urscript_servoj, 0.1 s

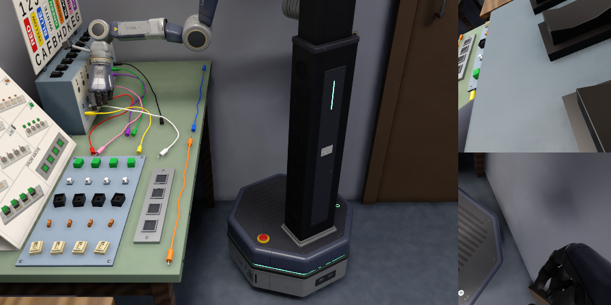R joints 73 -40 3 93 11 -52 -83, 72 -240 694, -50 0 -86, 86 0 -50, 9, tips 18 30 107, 18 65 108, 6 43 74, -10 40 66, -21 39 60. L joints 51 24 10 65 -39 -86 107, 216 637 834, 12 17 -98, 95 -31 6, 6, tips 14 -32 106, 18 -60 107, 7 -45 63, -10 -43 56, -22 -42 51. Torso joints 691. Base. Camera -1093 826 1531, 73 -37 -58, -47 -88 -4
servoj([1.2822, -0.6951, 0.0585, 1.6215, 0.1956, -0.9085, -1.4462]) # right
rq_move(231) # right
set_thumb([0.018, 0.030, 0.107]) # right
set_index([0.018, 0.065, 0.108]) # right
set_middle([0.006, 0.043, 0.074]) # right
set_ring([-0.010, 0.040, 0.066]) # right
set_little([-0.021, 0.039, 0.060]) # right
servoj([0.8968, 0.4182, 0.1806, 1.1372, -0.6817, -1.5035, 1.8612]) # left
rq_move(240) # left
set_thumb([0.014, -0.032, 0.106]) # left
set_index([0.018, -0.060, 0.107]) # left
set_middle([0.007, -0.045, 0.063]) # left
set_ring([-0.010, -0.043, 0.056]) # left
set_little([-0.022, -0.042, 0.051]) # left
set_torso([0.691])
set_base([0.000, 0.000, 0.0000])

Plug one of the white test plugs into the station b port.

servoj([1.2818, -0.6940, 0.0594, 1.6212, 0.1965, -0.9100, -1.4468]) # right
rq_move(230) # right
set_thumb([0.017, 0.029, 0.106]) # right
set_little([-0.021, 0.039, 0.059]) # right
servoj([0.8858, 0.3344, 0.1769, 1.3061, -0.6619, -1.5472, 1.7701]) # left
rq_move(226) # left
set_thumb([0.015, -0.029, 0.107]) # left
set_index([0.018, -0.065, 0.108]) # left
set_middle([0.007, -0.045, 0.069]) # left
set_ring([-0.010, -0.042, 0.060]) # left
set_little([-0.021, -0.040, 0.055]) # left
set_base([0.000, 0.000, 0.0001])
